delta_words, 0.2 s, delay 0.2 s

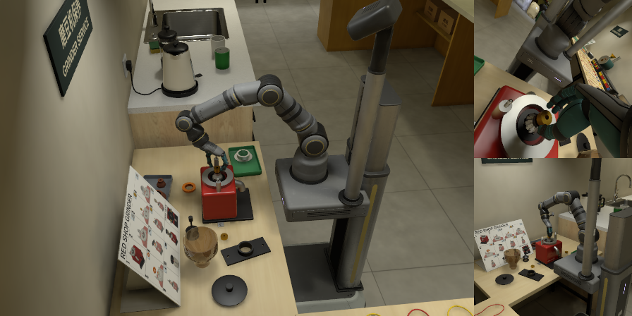R -89 1040 1264, -1 100 0, 95 1 -32, 31, tips 12 17 105, 20 61 106, 5 61 105. Base. Camera 1252, -1 62 78, 100 1 0

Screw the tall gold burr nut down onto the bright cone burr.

R right 1 down 11 ccw 35 close 1t500500500i500500500m500500500 B500500500
